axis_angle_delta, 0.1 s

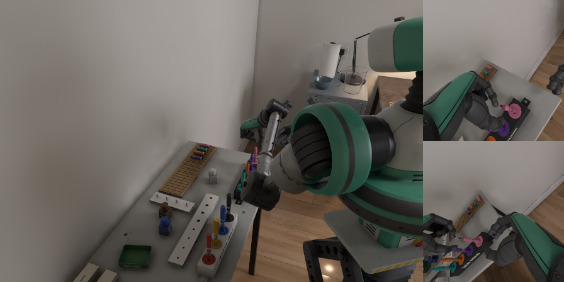R 584 25 104, -45 84 -30, 86 32 -40, 27, tips 15 26 124, 24 68 125, 6 67 125, -10 40 66, -22 39 60. L 563 153 132, 1 0 -100, -85 -52 -1, 18, tips 12 -7 124, 20 -35 107, 6 -44 74, -10 -40 66, -21 -39 60. Base. Camera -469 573 840, 82 -20 -54, -24 -97 0

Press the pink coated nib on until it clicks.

right position: 0.0 0.0 0.0; gripper: 2.7; thumb: 0.0 -0.1 0.0; index: 0.0 0.0 0.0; ring: 0.0 0.0 0.0; little: 0.0 0.0 0.0
left position: 0.1 0.0 -0.6; rotation: 0.61 -0.79 0.00 1.3; gripper: 1.7; thumb: 0.0 0.0 0.0; index: 0.0 0.0 0.0; middle: 0.0 0.0 0.0; ring: 0.0 0.0 0.0; little: 0.0 0.0 0.0
base: 0.0 0.0 0.0
